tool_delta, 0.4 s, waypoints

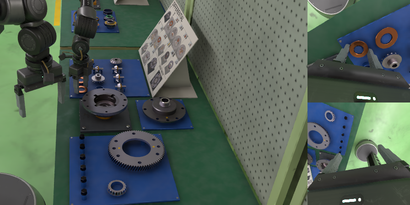R -254 675 968, 0 100 0, -75 0 -66, 110. L -232 968 1543, 0 100 0, 47 0 88, 55. Base. Camera 987, 5 55 83, 100 -9 0

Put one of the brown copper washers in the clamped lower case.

R500500500 L492495430500500500496 B500500500
